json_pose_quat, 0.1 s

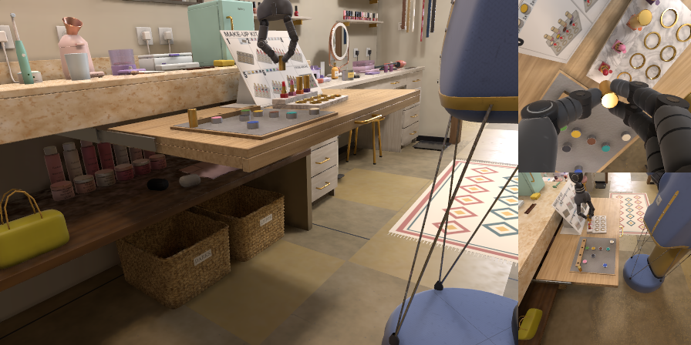R 644 -132 981, -8 -1 -100, -93 -37 8, 8, tips 0 -14 175, 15 16 177, -15 16 177. Base. Camera 164 985 987, 44 -84 -31, -89 -44 -7
{"arm": {"position": [0.644, -0.132, 0.981], "rotation": [0.025, 0.826, -0.562, -0.030], "gripper": 0.008, "thumb": [0.000, -0.014, 0.175], "index": [0.015, 0.016, 0.177], "middle": [-0.015, 0.016, 0.177]}, "base": [0.000, 0.000, 0.000]}

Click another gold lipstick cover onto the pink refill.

{"arm": {"position": [0.639, -0.178, 0.976], "rotation": [0.032, 0.826, -0.562, -0.032], "gripper": 0.000, "thumb": [0.000, 0.009, 0.163], "index": [0.015, -0.002, 0.169], "middle": [-0.015, -0.004, 0.168]}}
